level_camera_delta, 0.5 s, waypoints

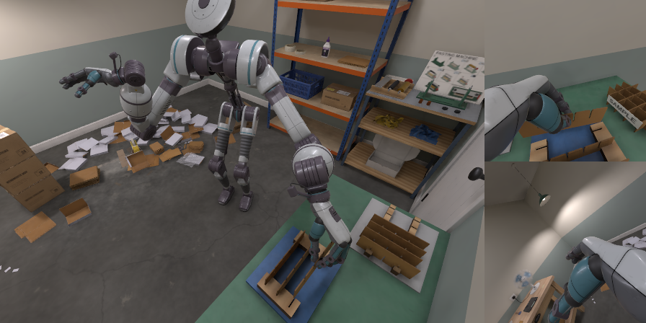R -703 351 853, -65 22 -73, -75 -7 65, 119, tips 21 -14 152, 30 130 154, 6 130 155. L 204 630 274, -26 90 -36, -74 5 67, 0, tips 22 -49 153, 31 -66 155, 6 -68 154. Base. Camera 793, -2 67 74, 100 3 0

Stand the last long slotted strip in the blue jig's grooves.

R500500500 L499547498499496505500t502482494i499511496m500504498 B500500500
